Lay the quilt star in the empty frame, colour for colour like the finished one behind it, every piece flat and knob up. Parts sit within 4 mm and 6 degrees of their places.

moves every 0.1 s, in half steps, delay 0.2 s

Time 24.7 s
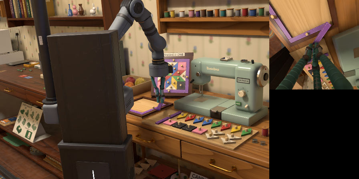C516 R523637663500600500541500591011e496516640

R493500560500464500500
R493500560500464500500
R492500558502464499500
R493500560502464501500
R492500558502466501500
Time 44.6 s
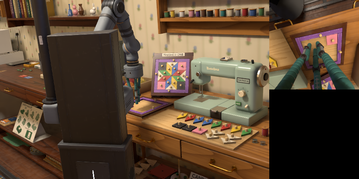C516 R494638665500600501404499529022e478512641

R563500415
R562500414
R565500415
R565500415
R565500415
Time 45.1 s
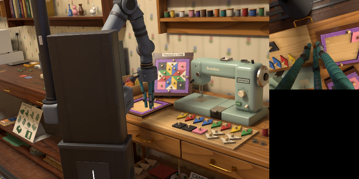C516 R511638643500600501404499529022e494510628

R565502415498498499500
R565502415
R561500418
R556500423
R547500436498500501500
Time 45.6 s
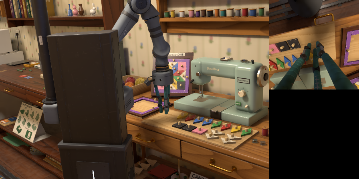C516 R529638620500600501404500528022e508510614

R537504451
R526508466
R515512479
R508512490
R503510497
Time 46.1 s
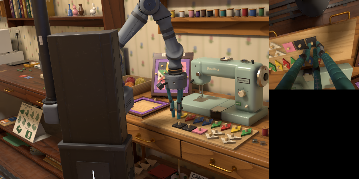C516 R539640606499600500404499528022e517512606

hold
hold
hold
R500514500
R500526500
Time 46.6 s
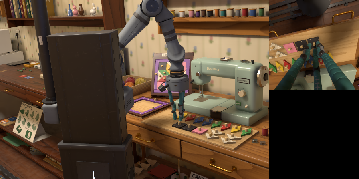C516 R540641605500600500404500528022e518513606

R500526500
R500520500500500500486
R500512500
R500506500
hold
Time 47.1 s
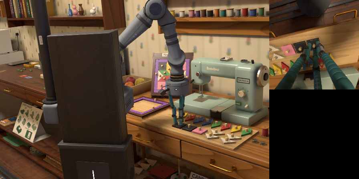C516 R540647605500600500404500528021e522517606

R500502500
hold
hold
R500502500500500500490
hold
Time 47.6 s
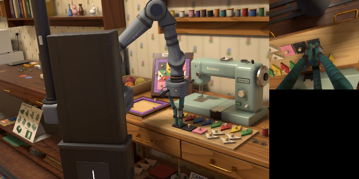C516 R540647605500600500404500528011e522517606

hold
R500486500
R498472501
R496460507
R492458519
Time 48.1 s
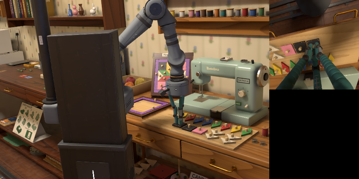C516 R540644606500600500404500528011e520515606

R486468541
R478482559
R470492582
R462498599500502500500
R459500606
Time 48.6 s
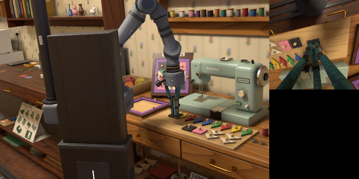C516 R535637618500600500404500528011e510510614

R459500606
R457500606
R457500606
R459500606
R459500606504502501500
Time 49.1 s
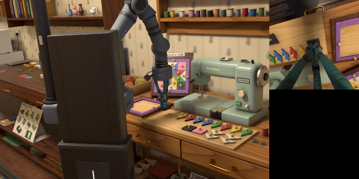C516 R524637646500600499404500529011e499512632

R460500608
R460500608
R459500606
R459500606
R461500605e468534550
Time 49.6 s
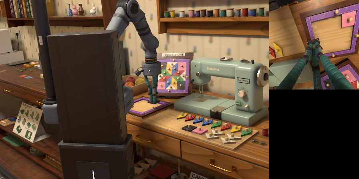C516 R512637675500600499405500530011e489517647

R461500603502502499500
R463500594
R471502580
R481506561
R486510543
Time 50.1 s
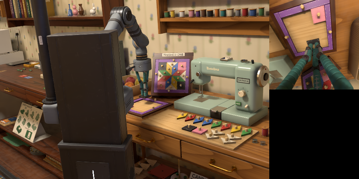C516 R501637701500600499405501531011e481526660

R492514525
R495516512
R499510504
R501506502
hold
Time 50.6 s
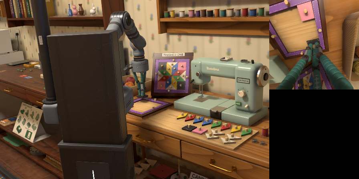C516 R499640707500600500405500531011e481530664

hold
hold
R501512498
R501524498
R502526499
R500522500
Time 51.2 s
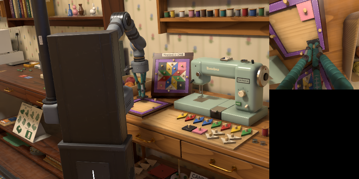C516 R499643707500600500405500531011e481532665

R500516500
R500512500500500500511
hold
R501502502
hold
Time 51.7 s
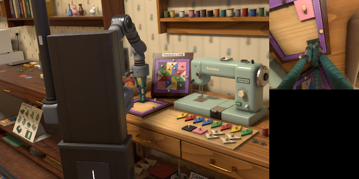C516 R499647707500600500405500531014e482535666

hold
hold
R500486500
R499470498
R503460489
